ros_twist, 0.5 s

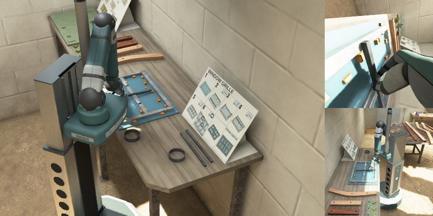R -11 430 28, 39 46 -80, -77 64 0, 0, tips 13 35 124, 16 56 126, 6 44 68. Base. Camera 953 -1322 1431, -31 74 -60, 92 39 0

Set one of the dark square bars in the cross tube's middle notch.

twist: {linear: {x: 0.020, y: 0.023, z: 0.000}, angular: {x: 0.03, y: -0.02, z: -0.02}}
gripper: {position: 0.000}
thumb: {thumb_x: 0.004, thumb_y: -0.001, thumb_z: -0.001}
index: {index_x: -0.002, index_y: 0.002, index_z: 0.001}
middle: {middle_x: 0.000, middle_y: 0.000, middle_z: -0.009}
cmd_vel: {linear: {x: 0.000, y: 0.000}, angular: {z: 0.000}}
